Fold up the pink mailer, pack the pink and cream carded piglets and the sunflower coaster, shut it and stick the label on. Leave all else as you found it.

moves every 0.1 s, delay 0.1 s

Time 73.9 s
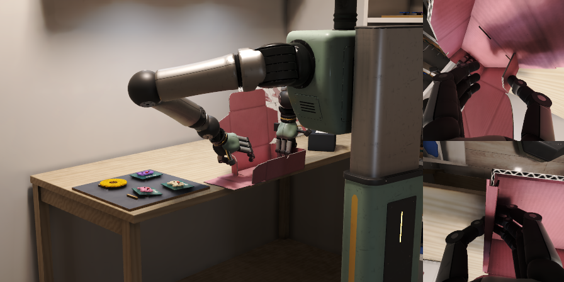C512 R574630794502599511445510417004t500486642i523511643m500507646r477503647e639526791 L529620754545560566414550513050t500535645i523467647m500467647r477467647e460545646

L527497529494481495500e509510541
L519500540497490497500t500499501e512505547
L509502544499497499500
L502501530
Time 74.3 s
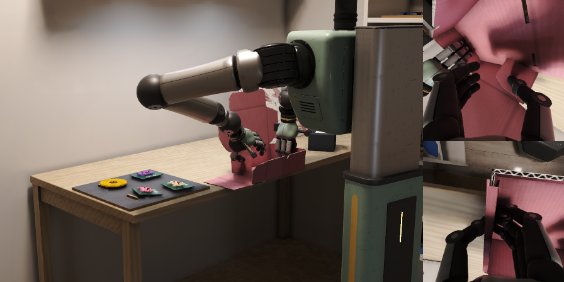C512 R574630794501599511445510417004t500486642i523511643m500507646r477503647e639526791 L538620768534562571417556490050t500535645i523467647m500467647r477467647e463549662

Lt500499500
L499499500
Rm500486494
Lt500501500
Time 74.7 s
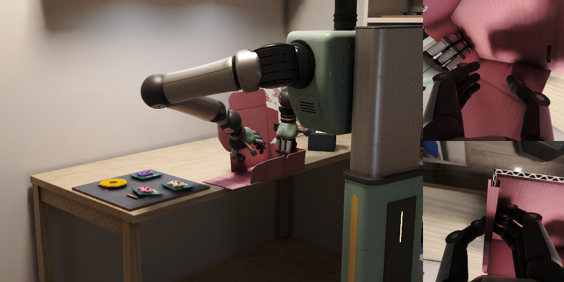C512 R574630794502599511445510417004t500486642i523512643m500507646r477503647e639526791 L538620773533562571417556490048t500534645i523467647m500467647r477467647e465549668

hold
L500500499
hold
Lt500502500
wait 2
L497498476
L492497453501501500500t500502499
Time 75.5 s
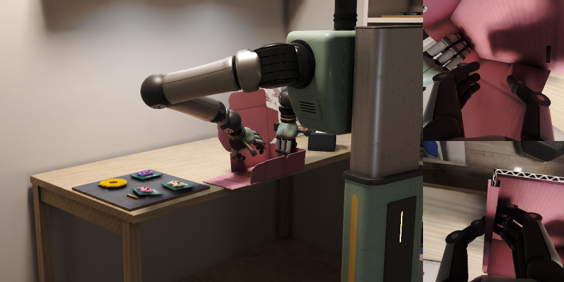C512 R574630794501599511445510417004t500486642i523512643m500507646r477503647e639526791 L538620772533562571417556490049t500534645i523467647m500467647r477467647e465549668

L482498451503509502500
Ri500488495m500487495r500485492 L473500460504515504500t500500499e489485454
L475500464499511498500t500499500e492484459
L483498463492503491500
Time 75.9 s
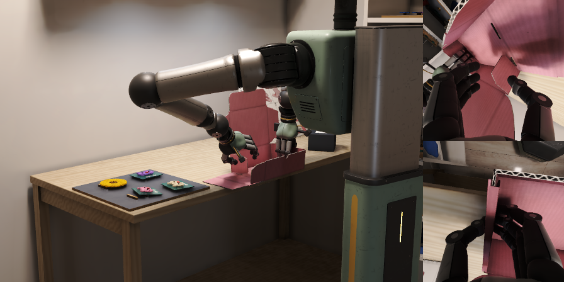C512 R574630794502599511445510417004t500486642i523512643m500507646r477503647e639526791 L529620752541561568415553503050t500535644i523467647m500467647r477467647e460546648

L492497465486495487500
L500495470483488485500
L507496471481485484500
L513498470480484484500
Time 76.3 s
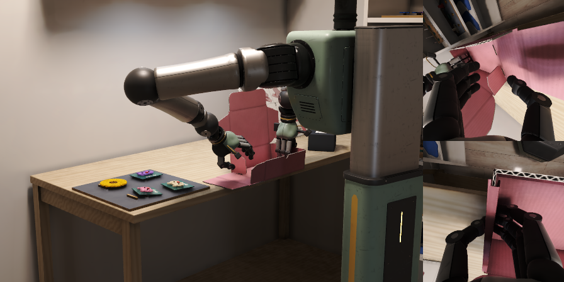C512 R574630794502599511445510417004t500486642i523512643m500507646r477503647e639526791 L527618737547565560429568482050t500535645i523467647m500467647r477467647e459542634

L526501470480486486500
L536504474481490488500e499500512
L531503498488494493500
L518500525
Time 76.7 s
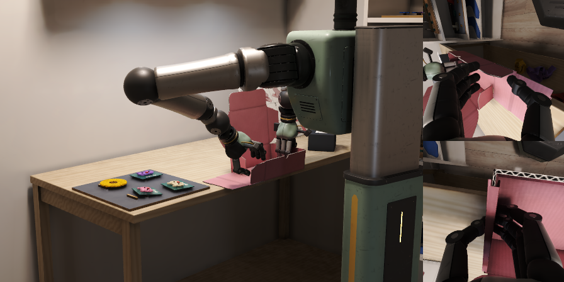C512 R574630794502599511445510417004t500486642i523512643m500507646r477503647e639526791 L539619727550571550450571450050t500535645i523467647m500467647r477467647e459542636

L504499537
L494498540
L498497538
L508497538
